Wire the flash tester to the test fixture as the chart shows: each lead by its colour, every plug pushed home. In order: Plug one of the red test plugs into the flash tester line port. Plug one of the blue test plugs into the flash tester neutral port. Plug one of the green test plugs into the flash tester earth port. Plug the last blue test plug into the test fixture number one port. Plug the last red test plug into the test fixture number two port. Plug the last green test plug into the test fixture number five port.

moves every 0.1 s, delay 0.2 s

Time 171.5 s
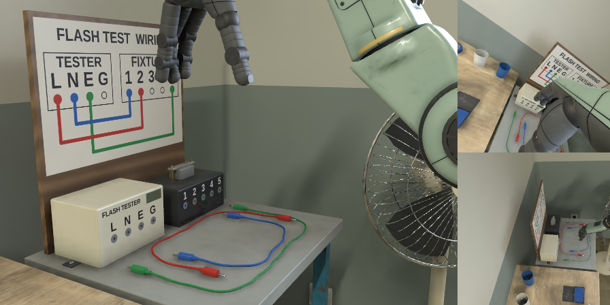C511 R492504394500600500425500567115t519487648i527625649m505626650r484626645e559516350

hold
B502500498
B509500493
B518500485
B527499478
R498503504 B535499471
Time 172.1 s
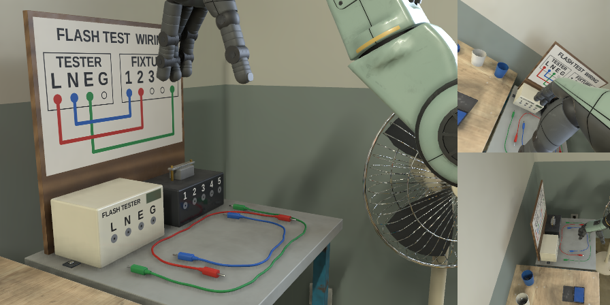C511 R492503399500600500427500568115t519487648i527625649m505626650r484626645e557516354

B542499467
B547498461
B552498456
R501500502 B556498455
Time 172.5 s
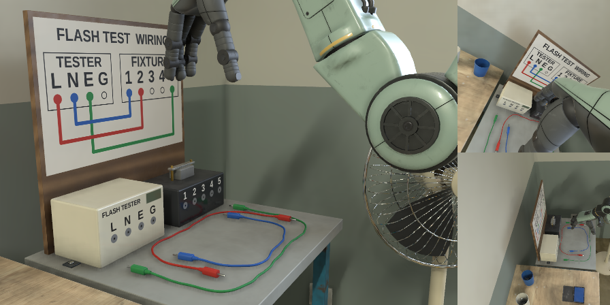C511 R490504423500600500433500574115t519487648i527625649m505626650r484626645e553516369

B559497452
B560497450
B560497453
B558498454
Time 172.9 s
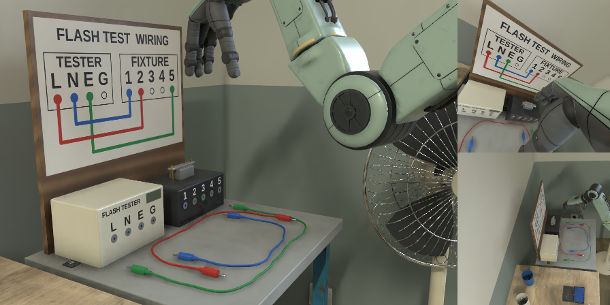C511 R493504462500600500445500584115t519487648i527625649m505626650r484626645e548516398

B555498456
B550498458
B544498463
B538499470
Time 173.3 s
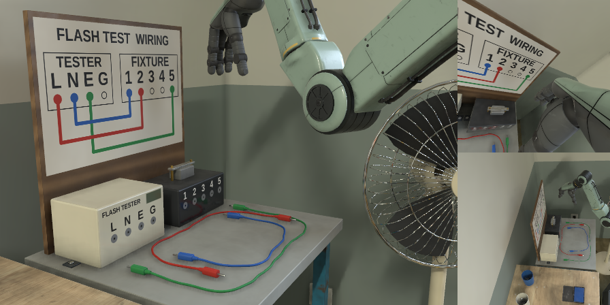C511 R501504500500600500457500590115t519487648i527625649m505626650r484626645e546516429

B531499476
R499498497 B522499481
R499499497 B513499489
hold
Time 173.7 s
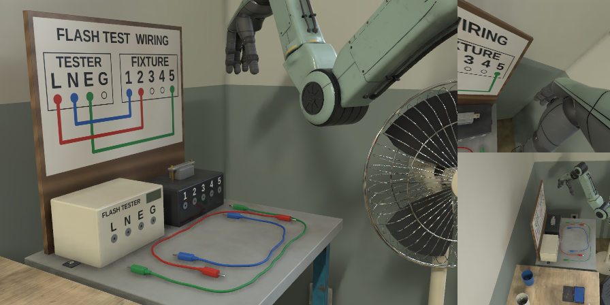C511 R509504523500600500466500594115t519487648i527625649m505626650r484626645e547516450

R500498497
hold
hold
hold
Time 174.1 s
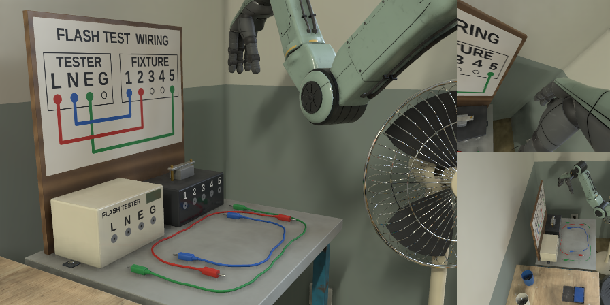C511 R510503525500600500467500594115t519487648i527625649m505626650r484626645e548516454

hold
hold
hold
hold
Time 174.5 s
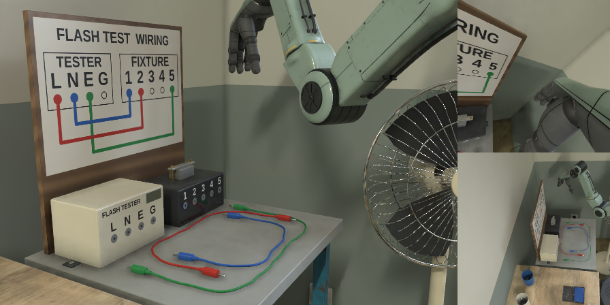C511 R510504525500600500467500594115t519487648i527625649m505626650r484626645e548516454

Ri498500500m500490500r500497500
Ri496500500m500464493r500471500
Ri494500499m501438469r501436480
Ri494500499m502443451r502433450
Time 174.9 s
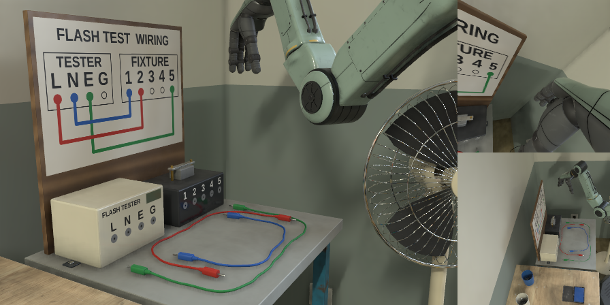C511 R510504525500600500467500594111t519487648i525625649m505610649r484616646e548516454

Rm504469451r503458443
Rr502487462
hold
Rm500499497r500500493
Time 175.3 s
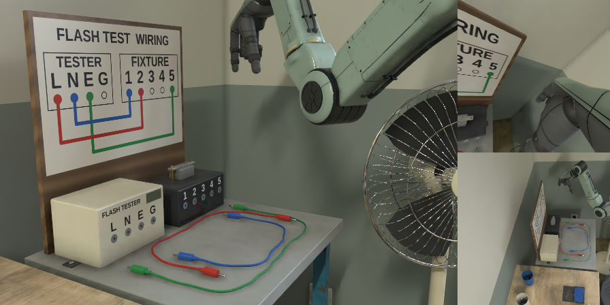C511 R510503525500600500467500594083t520487647i519625648m508553595r486548592e548516454

Rr500501495
hold
hold
hold
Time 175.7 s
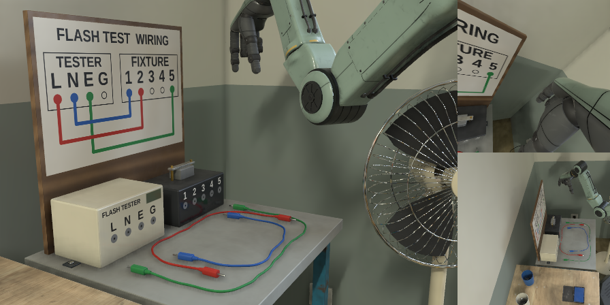C511 R510504525500600500467500594082t520487647i519625648m508552590r487548581e548516454

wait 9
R500499500
R500495500e500495500
R500487500e500487500
R500479500e500480501
R500475499e499477502
R500477500e499478501
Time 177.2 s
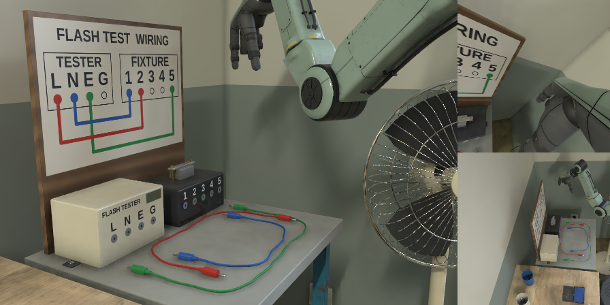C511 R510501525500600500467500594082t520487647i519625648m508552590r487549580e548513454

R500478500e500479501
R500480500e500480500
R500480500e500480500
R500484500e501483498
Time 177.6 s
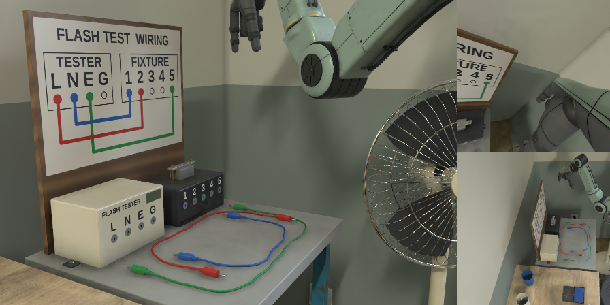C511 R510490525500600500467500594082t520487647i519625648m508552590r487549580e547503455

R500492500e502489497
hold
hold
hold
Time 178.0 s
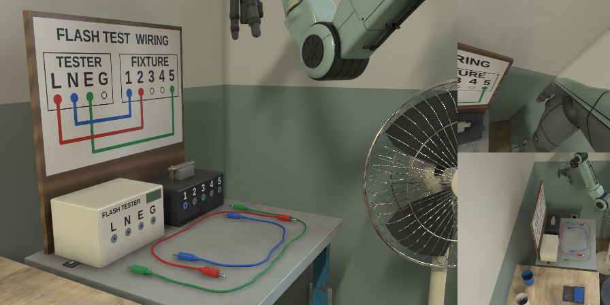C511 R510483525500600500467500594082t520487647i519625648m508552590r487549580e548496454

hold
hold
hold
hold
hold
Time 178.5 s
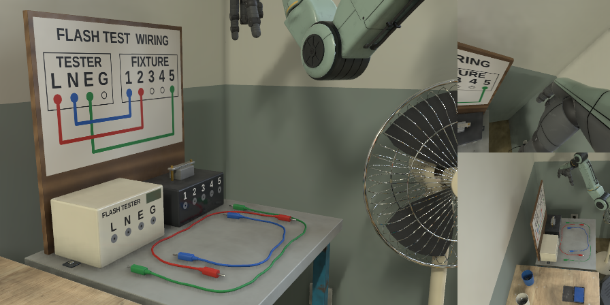C511 R510484525500600500467500594082t520487647i519625648m508552590r487549580e548496454

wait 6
R499508491500494501500t500502501i500491502
R497518481499488502500t500506501i500488502
R496526473499482502500t500509501i500487501
R494531467500478503500t500511501i500489500
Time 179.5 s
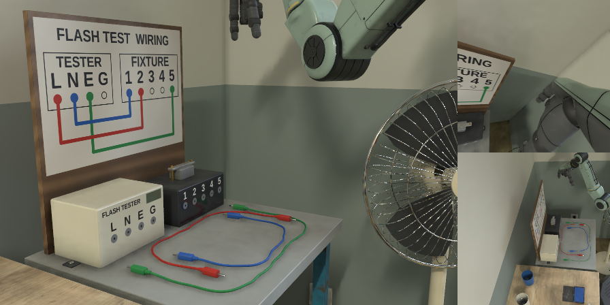C511 R509486522499600500461500592079t520488648i519619649m508552590r487549580e550500451

R494534465498477503500t500509500i500490500
R494535465496477502500t500506499i500490495
R493535466496477502500t500504498i501489489
R493535466497477502500t500507500i502490485
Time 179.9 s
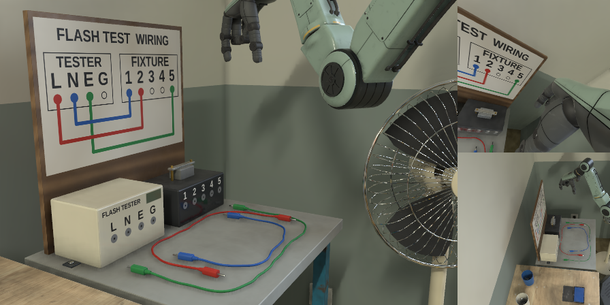C511 R507498509496600498437499577059t520500650i519606650m508552590r487549580e555509443

R493534466497476502500t500508499i502492486
R493534465496476502500t500509495i502492492
R493535465496477502500t500511487i501491497
R492535466496477502500t502511482i501490500
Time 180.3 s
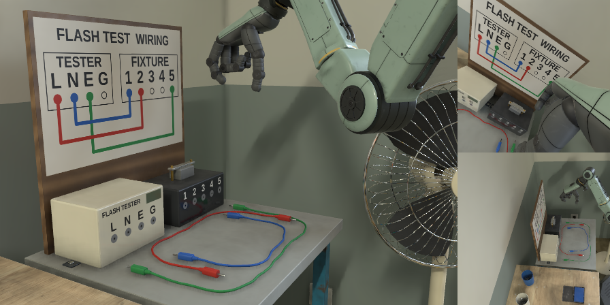C511 R504514494496600493413500550044t520508649i521590634m508552590r487549580e561518433

R492535466496477501500t502510486i501495500
R492535465496477500500t502509493i501495500
R493535465496477500500t500510498
R493535465496477500500i500497500
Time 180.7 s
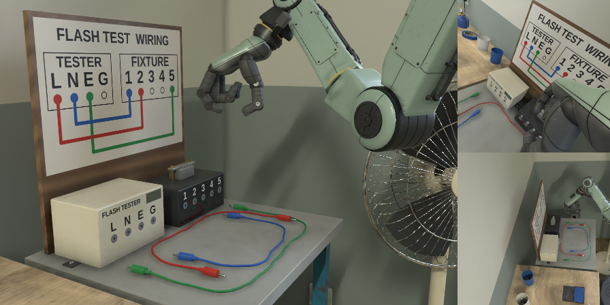C511 R500529478498599487401500516024t522523631i523580631m508552589r487549580e564523424

R492534466496477500500t500503500
R492534466496477500500t501502500
R492533466497477499500t500503500
R492534465497478499500
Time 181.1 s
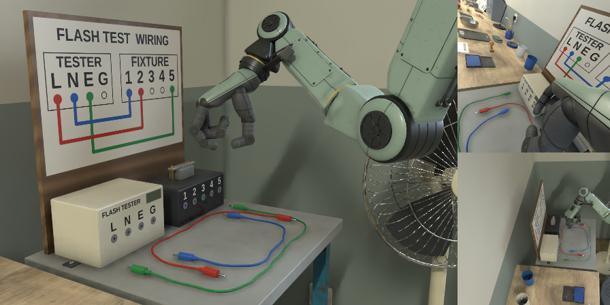C511 R497545462504598481402500480013t522532629i523577631m508552589r487549580e564525417

R492534464498479500500t500501499i500497499m500500499r500500499
R492534464498478500500i500500499m500501500r500499500
R492533465497477498500t500500499i500499499r500499500
R492532467497477497500t500502500i500501500m500500501r500500501
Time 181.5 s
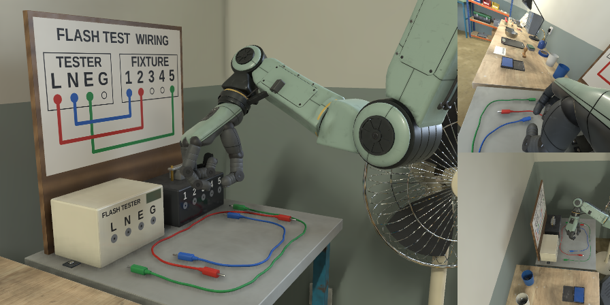C511 R494560446512597480415500448010t522535629i523576631m508552589r487549580e562526413

R493526474498481497500r500501500
R495518481498487498500
R498508490499494500500
R500502497
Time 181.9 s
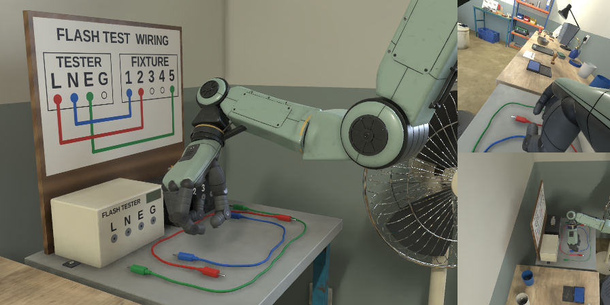C511 R491574432523596483437501422009t522536628i524576630m508552590r487548580e556525411

R501500500
hold
hold
hold
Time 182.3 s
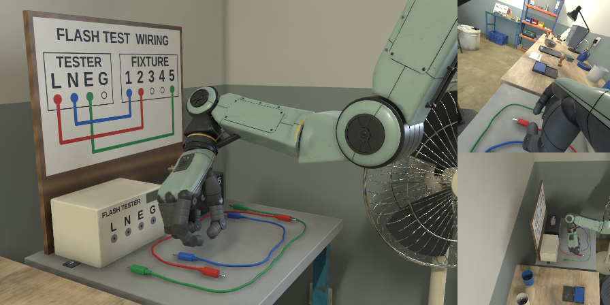C511 R490576429524596483442500419009t522536629i524576630m508552590r487549580e555525410

R501511495500499500500
R502521490500498500500
R502523491
R500520494500499500500
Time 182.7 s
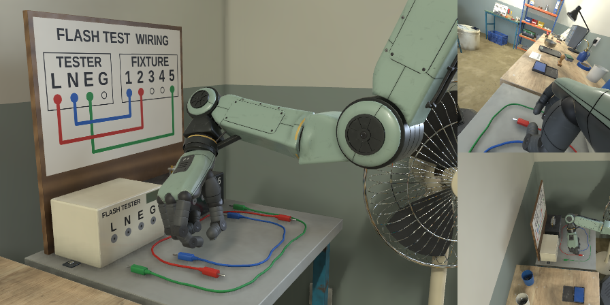C511 R490578429524596483442500419009t522536629i524576630m508552590r487549580e555525410

R500517497
R500514500
R500508501
hold
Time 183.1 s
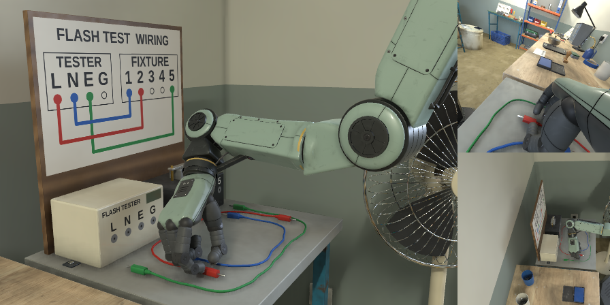C511 R491588426525595483443500418009t522536629i524576630m508552590r487549580e555526409

hold
Ri500499500
Rt500504500i501496500
hold
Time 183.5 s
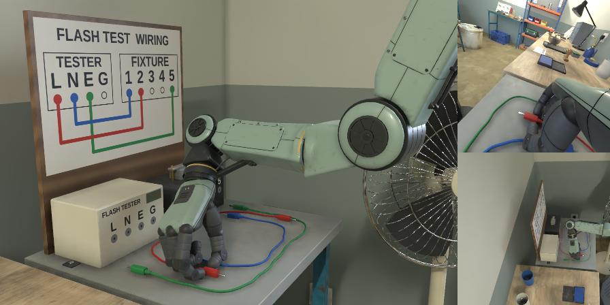C511 R491590426524596483443500418008t522537628i524576630m508552590r487549580e555526409

Ri500495500
Ri500496500
Rt500502500i500496500
Rt500502500i501495500
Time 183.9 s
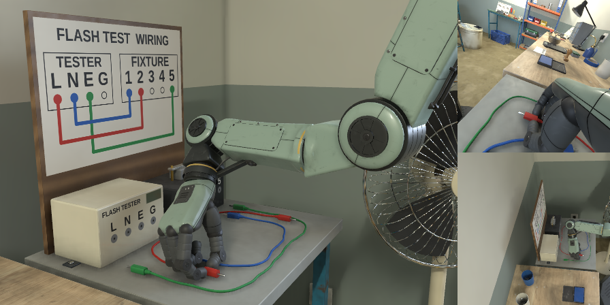C511 R491590426524596483443500418002t523540628i524571630m508552590r487549580e555526409

Rt500499500i500499500
Rt500501499i500498498m500500498r500500498
Rt500504498i500497497m500499496r500500496
Ri501496498
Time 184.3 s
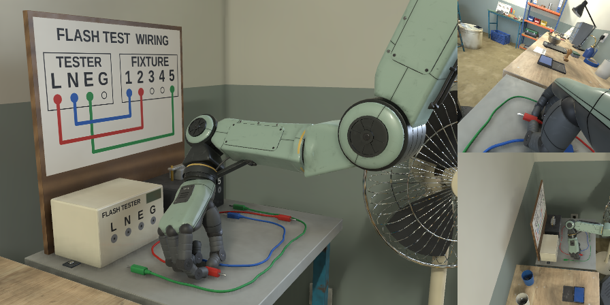C511 R491590426524596483443500418001t523541628i524569631m508552590r487549580e555526409

Rt501506498i501495498m500500496r500500497
Rm500500496r500500497
Rm500500496r500500497
Rt500503499i500497499m500500496r500500497
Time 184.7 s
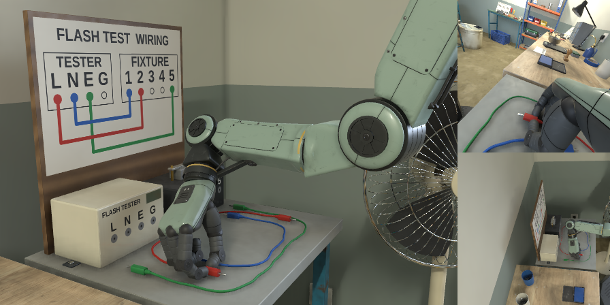C511 R491590426524596483443500418000t523542628i525568630m508552584r487549575e555526409

Rm500500496r500501497
R495497503t500504499i500496499r500501497
R491492506i501496498m500501497r500501497
R491482506500502500500t501505498i501495498
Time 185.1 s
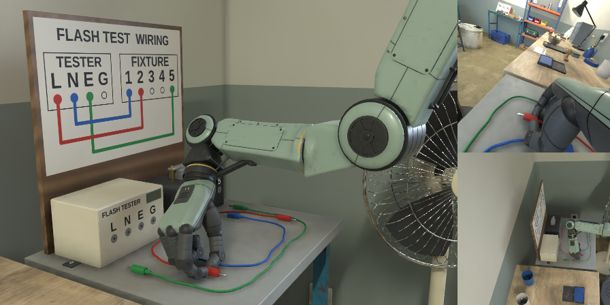C511 R491590426524596483443500418000t522542628i524568630m508552579r487550571e555526409

R494475503500507500500m500501498r500501498
R497480502500517500500m500501499r500502498
R499489501500527500500t501506498i501494497m500501499
R499494501500532500500t501507497i501493496
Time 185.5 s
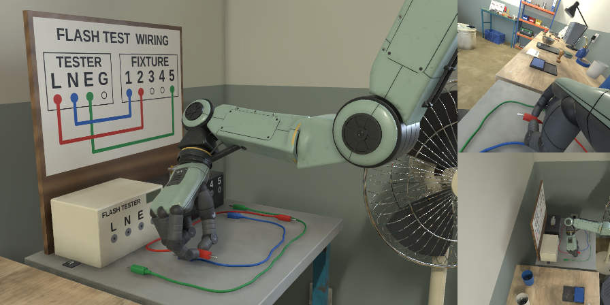C511 R487581428523596482437500423000t522542628i525568631m508553577r487551568e554525410

R498495501500533501500t501508497i501492496
R498495501500532501500t501509496i502491495
R498495501500532500500t501510495i502490494
R498495500500532500500t501511495i502489494
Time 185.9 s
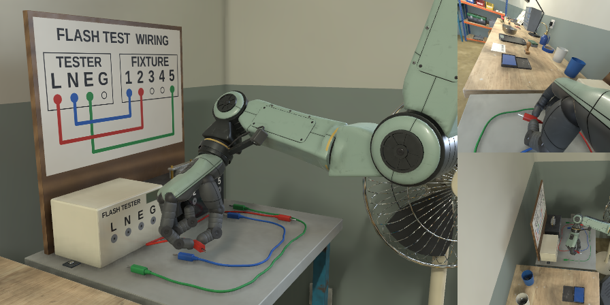C511 R486578429512596473408500461000t522543628i524568631m508554576r487552567e565530403

R498495500500532501500
R498496500500532501500
R497496500500532500500
R497496500501531500500
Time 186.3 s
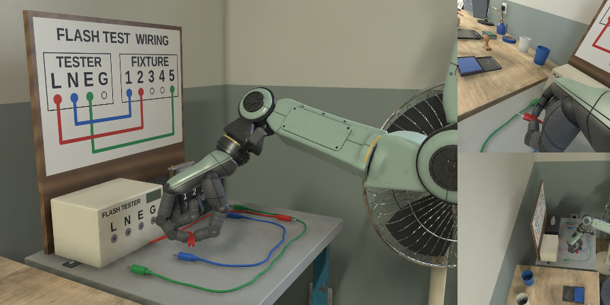C511 R484576429497595470400500509000t522543628i524568631m508554576r487552567e577533391

R497496499501529501500
R497497499501527501500
R497498500501526500500
R496498499500525500500
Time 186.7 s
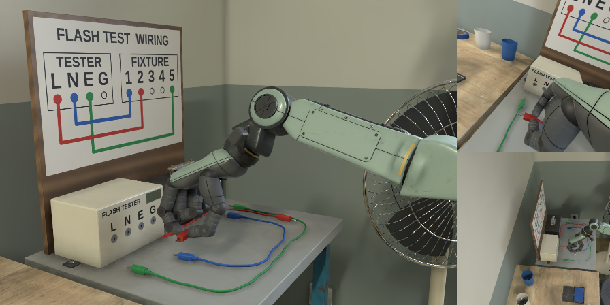C511 R482574429483595476418500557000t522543628i524568631m508554576r487552567e589533381

R495498499500524500500
R494499500500524500500
R492499500500524500500
R490500499500524500500
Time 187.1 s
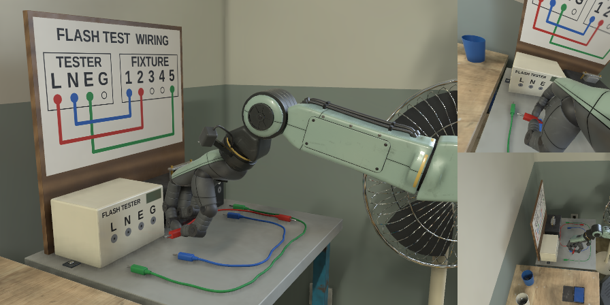C511 R479573429475595483445500584000t522543628i524568631m508554576r487552567e591533381

R488502499500524499500
R486503500500527499500
R486505500500530500500
R485506500500531500500
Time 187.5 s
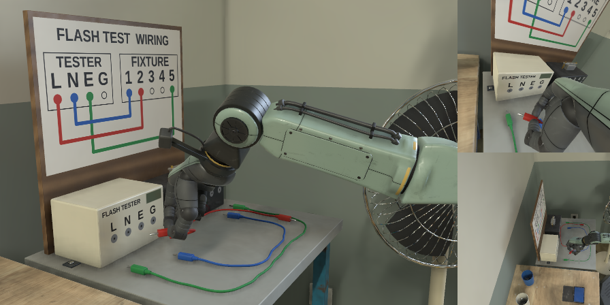C511 R475573430472596493476500597000t522543628i524568631m508554576r487552567e587533384

R484507500500531499500
R484507500500532499500
R483507499500532499500
R485506500499528499500
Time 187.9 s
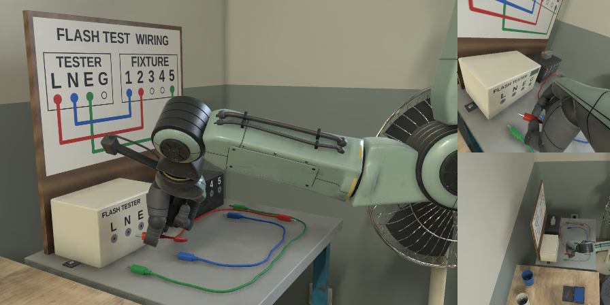C511 R468576430471595507524500597000t522543628i524568631m508554576r487552567e570532386

R487504501499523499500
R488504503499514499500
R487504506
R491502506t501510496
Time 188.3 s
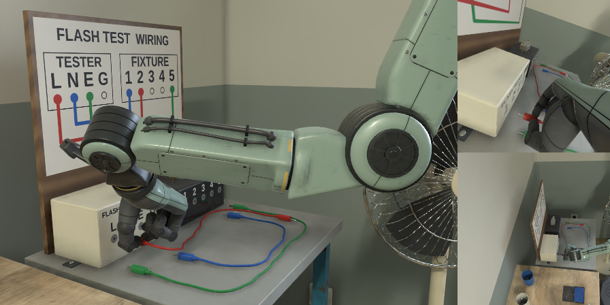C511 R462579431476595518559500581000t522543628i524568631m508554576r487552567e548526387

hold
R500500500t502507497i502491495
Rt501504499i501494497
hold
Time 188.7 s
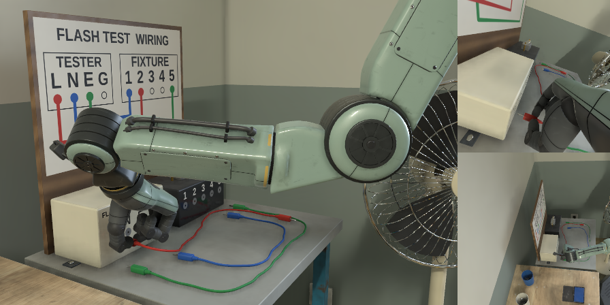C511 R459579433477596518561500580000t522543628i524568631m508554576r487552567e542524388

hold
R498500501500499500500
R497500503500497500500
R496499504500497500500
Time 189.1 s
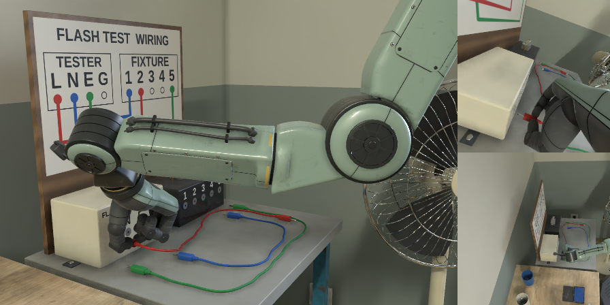C511 R459580433477596518560500580000t523542629i524568631m508554576r487552567e542524388

R496499503
R495500503
R494500503500502500500
Rt501505498
